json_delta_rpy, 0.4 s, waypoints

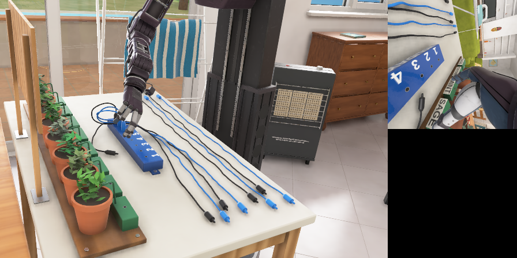R 459 32 91, 56 -15 -82, 25 97 0, 81, tips 13 -10 103, 20 88 105, 5 90 106, -8 34 55, -18 32 51. Base. Camera 1025 857 536, -66 -63 -40, -72 69 9

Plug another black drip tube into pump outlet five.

{"arm": {"position": {"x": 9.3, "y": -9.0, "z": -8.1}, "rotation": {"roll": 3.9, "pitch": 5.3, "yaw": -5.8}, "grip": 0.69, "thumb": {"thumb_x": 0.1, "thumb_y": 17.6, "thumb_z": 1.4}, "index": {"index_x": 0.0, "index_y": -15.6, "index_z": 0.6}, "middle": {"middle_x": 0.0, "middle_y": -16.7, "middle_z": 0.1}, "ring": {"ring_x": 0.0, "ring_y": 0.1, "ring_z": 0.2}, "little": {"little_x": 0.3, "little_y": 0.0, "little_z": 0.0}}, "base": {"forward": 0.1, "left": -0.2, "turn_left": 0.0}}
